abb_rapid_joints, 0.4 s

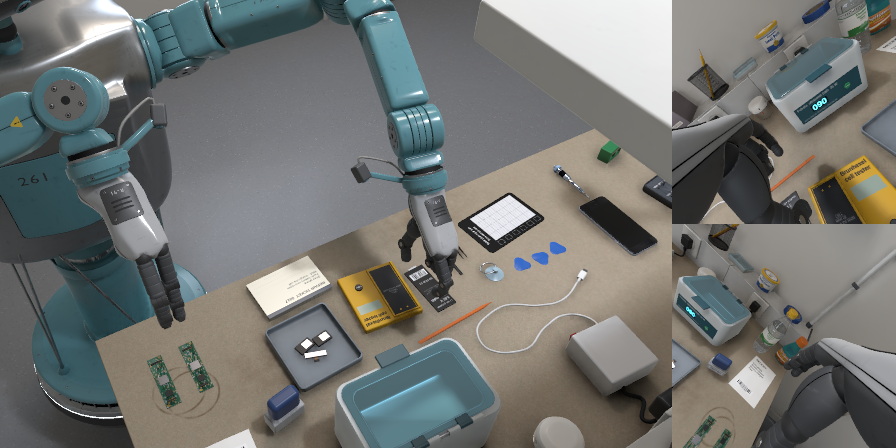R joints 124 3 -79 83 70 -97 77, 565 51 254, 0 0 -100, 100 0 0, 96, tips 15 -12 123, 21 106 124, 4 106 125. L joints -29 122 25 90 108 -31 20, 618 419 90, -1 -12 -99, -100 -1 1, 41, tips 16 -8 117, 15 -85 118, 6 -44 74. Torso joints 159. Camera 1069 -4 846, -59 35 -73, 50 86 1
T_ROB_R: MoveAbsJ [123.9,2.9,-78.7,82.7,69.8,-97.3,76.6], vmax, fine, tool0;
T_ROB_R: g_MoveTo 96.0;
T_ROB_R: Set_thumb [15.0,-12.0,123.1];
T_ROB_R: Set_index [21.2,105.6,124.3];
T_ROB_R: Set_middle [4.0,106.3,125.3];
T_ROB_L: MoveAbsJ [-28.6,121.6,25.0,89.5,108.5,-31.3,19.8], vmax, fine, tool0;
T_ROB_L: g_MoveTo 41.1;
T_ROB_L: Set_thumb [15.6,-8.3,117.3];
T_ROB_L: Set_index [15.4,-85.1,118.1];
T_ROB_L: Set_middle [6.5,-43.8,73.9];
Set_torso [158.9];

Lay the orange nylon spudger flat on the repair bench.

Stop;
